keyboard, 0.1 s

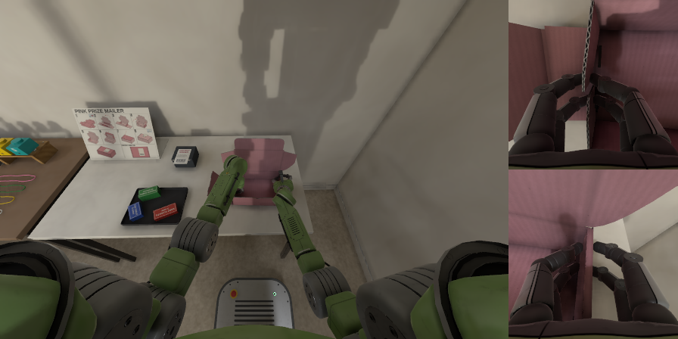R 158 747 522, 15 56 81, 96 -28 1, 13, tips 18 -21 147, 18 7 146, -18 -6 139, -18 -29 148. L -104 765 472, -13 98 18, 99 13 -1, 0, tips 18 0 144, 18 -14 143, -18 -8 141, -18 6 141. Base. Head 0 52. Camera 792, 0 79 62, 100 0 0

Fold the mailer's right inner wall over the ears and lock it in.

R> x4 thumb 0 1 0 middle 0 -1 -1
